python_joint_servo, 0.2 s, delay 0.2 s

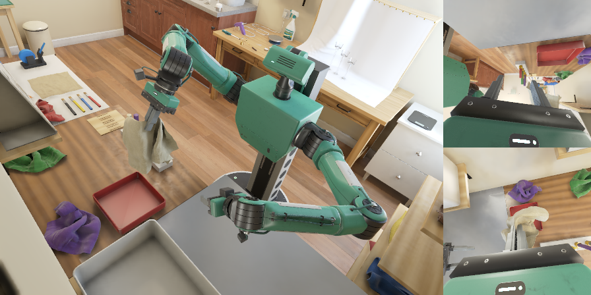R joints 133 19 -105 75 -75 83 -127, 685 -76 1185, 49 0 -87, 0 -100 0, 2. L joints 104 48 -93 86 146 -77 103, 605 165 1015, -20 -76 -62, 93 -34 11, 60. Torso joints 465. Base. Camera 1036 499 1727, -58 -46 -67, -71 69 14
right.servo_j([2.325, 0.329, -1.835, 1.303, -1.303, 1.453, -2.215])
right.gripper.move(0.002)
left.servo_j([1.812, 0.839, -1.618, 1.506, 2.550, -1.342, 1.801])
left.gripper.move(0.060)
torso.move(0.465)
base.move(0.000, 0.000, 0.000)

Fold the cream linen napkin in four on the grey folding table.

right.servo_j([2.332, 0.322, -1.830, 1.281, -1.296, 1.466, -2.230])
right.gripper.move(0.000)
left.servo_j([1.679, 0.872, -1.467, 1.548, 2.596, -1.155, 1.920])
torso.move(0.456)
